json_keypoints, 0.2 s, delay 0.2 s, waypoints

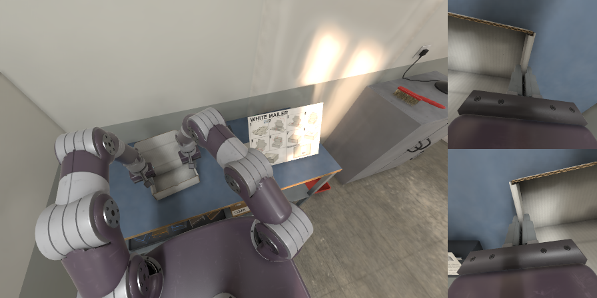R 508 -12 70, 0 0 -100, -15 99 0, 9. L 476 204 70, 1 0 -100, -15 99 0, 9. Base. Head -18 53. Camera 14 -22 835, 57 -19 -80, -31 -95 0
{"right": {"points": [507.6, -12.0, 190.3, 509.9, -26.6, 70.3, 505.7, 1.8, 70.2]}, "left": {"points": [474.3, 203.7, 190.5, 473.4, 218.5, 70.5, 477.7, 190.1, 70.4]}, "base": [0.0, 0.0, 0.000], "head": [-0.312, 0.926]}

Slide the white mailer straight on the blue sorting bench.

{"right": {"points": [498.8, -22.4, 190.2, 501.4, -32.0, 70.2, 498.3, -12.3, 70.3]}, "left": {"points": [471.0, 192.4, 190.3, 470.9, 202.9, 70.3, 474.0, 183.2, 70.2]}, "base": [-0.1, -0.1, 0.000], "head": [-0.309, 0.927]}
